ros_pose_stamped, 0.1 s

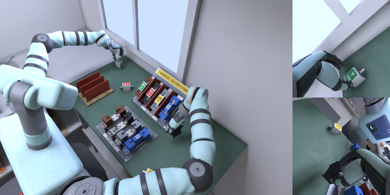R 531 -191 87, 17 5 -98, -96 25 -15, 33, tips 13 16 105, 17 61 105, 3 62 105. L 669 422 75, 0 0 -100, -98 -22 0, 43, tips 12 -11 104, 18 -67 105, 3 -67 105. Base. Camera 145 -424 803, 44 49 -76, 74 -67 0
right_pose: {position: {x: 0.5310, y: -0.1913, z: 0.0869}, orientation: {x: -0.612, y: 0.786, z: -0.032, w: 0.086}}
right_gripper: {position: 0.0327}
right_thumb: {thumb_x: 0.0130, thumb_y: 0.0161, thumb_z: 0.1046}
right_index: {index_x: 0.0172, index_y: 0.0612, index_z: 0.1049}
right_middle: {middle_x: 0.0031, middle_y: 0.0615, middle_z: 0.1052}
left_pose: {position: {x: 0.6694, y: 0.4222, z: 0.0752}, orientation: {x: -0.780, y: 0.626, z: -0.002, w: 0.001}}
left_gripper: {position: 0.0433}
left_thumb: {thumb_x: 0.0123, thumb_y: -0.0111, thumb_z: 0.1043}
left_index: {index_x: 0.0176, index_y: -0.0671, index_z: 0.1054}
left_middle: {middle_x: 0.0031, middle_y: -0.0670, middle_z: 0.1053}
base: {forward: 0.0000, left: 0.0000, turn_left: 0.000}

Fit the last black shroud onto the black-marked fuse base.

right_pose: {position: {x: 0.5118, y: -0.1822, z: 0.1012}, orientation: {x: -0.555, y: 0.813, z: -0.060, w: 0.165}}
right_gripper: {position: 0.0177}
right_thumb: {thumb_x: 0.0139, thumb_y: 0.0303, thumb_z: 0.1014}
right_index: {index_x: 0.0170, index_y: 0.0520, index_z: 0.1030}
right_middle: {middle_x: 0.0033, middle_y: 0.0567, middle_z: 0.1041}
left_pose: {position: {x: 0.6692, y: 0.4218, z: 0.0756}, orientation: {x: -0.780, y: 0.626, z: -0.002, w: 0.001}}
left_gripper: {position: 0.0434}
left_thumb: {thumb_x: 0.0123, thumb_y: -0.0110, thumb_z: 0.1043}
left_index: {index_x: 0.0177, index_y: -0.0669, index_z: 0.1054}
left_middle: {middle_x: 0.0031, middle_y: -0.0669, middle_z: 0.1053}
base: {forward: 0.0002, left: 0.0000, turn_left: 0.000}
